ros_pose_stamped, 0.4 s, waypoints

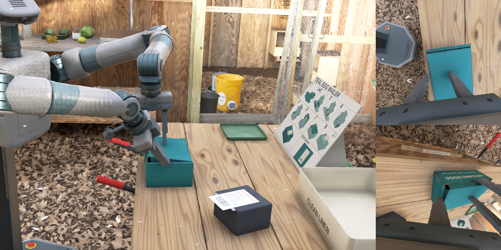R 651 -115 946, 29 53 -80, -37 83 41, 0. L 572 -4 955, 6 2 -100, 92 40 6, 64. Base. Camera 1038 -1306 1510, -24 91 -33, 96 27 5
right_pose: {position: {x: 0.6514, y: -0.1150, z: 0.9455}, orientation: {x: -0.144, y: 0.937, z: 0.251, w: 0.195}}
right_gripper: {position: 0.0000}
left_pose: {position: {x: 0.5723, y: -0.0037, z: 0.9550}, orientation: {x: 0.548, y: 0.836, z: 0.025, w: 0.017}}
left_gripper: {position: 0.0641}
base: {forward: 0.0000, left: 0.0000, turn_left: 0.000}

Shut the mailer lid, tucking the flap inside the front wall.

right_pose: {position: {x: 0.6504, y: -0.1151, z: 0.9361}, orientation: {x: -0.145, y: 0.940, z: 0.244, w: 0.190}}
right_gripper: {position: 0.0004}
left_pose: {position: {x: 0.5733, y: -0.0032, z: 0.9389}, orientation: {x: 0.548, y: 0.836, z: -0.012, w: -0.008}}
left_gripper: {position: 0.0638}
base: {forward: 0.0000, left: -0.0003, turn_left: 0.000}
